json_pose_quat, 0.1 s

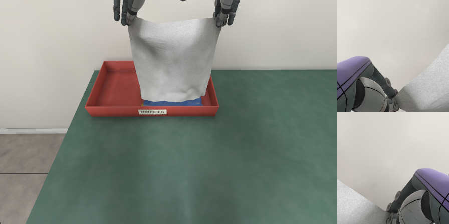R 529 -124 390, 26 0 -97, 97 0 26, 0, tips 13 46 123, 22 52 126, 2 49 125, -12 47 122. L 529 97 391, 24 37 -90, -97 0 -26, 0, tips 15 -50 123, 23 -54 127, 5 -44 124, -13 -47 121. Base. Head 0 54. Camera 139 0 550, 59 0 -81, 0 -100 0
{"right": {"position": [0.529, -0.124, 0.390], "rotation": [0.093, 0.700, 0.702, 0.089], "gripper": 0.000, "thumb": [0.013, 0.046, 0.123], "index": [0.022, 0.052, 0.126], "middle": [0.002, 0.049, 0.125], "ring": [-0.012, 0.047, 0.122]}, "left": {"position": [0.529, 0.097, 0.391], "rotation": [0.222, -0.707, 0.670, 0.042], "gripper": 0.000, "thumb": [0.015, -0.050, 0.123], "index": [0.023, -0.054, 0.127], "middle": [0.005, -0.044, 0.124], "ring": [-0.013, -0.047, 0.121]}, "base": [0.000, 0.000, 0.000], "head": [0.001, 0.944]}

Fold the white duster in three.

{"right": {"position": [0.549, -0.125, 0.390], "thumb": [0.020, 0.081, 0.102], "index": [0.018, 0.025, 0.113], "middle": [0.005, 0.039, 0.119]}, "left": {"position": [0.548, 0.098, 0.391], "rotation": [0.216, -0.708, 0.671, 0.042], "thumb": [0.020, -0.081, 0.102], "index": [0.019, -0.028, 0.114], "middle": [0.005, -0.036, 0.118], "ring": [-0.013, -0.048, 0.121]}, "head": [-0.001, 0.944]}
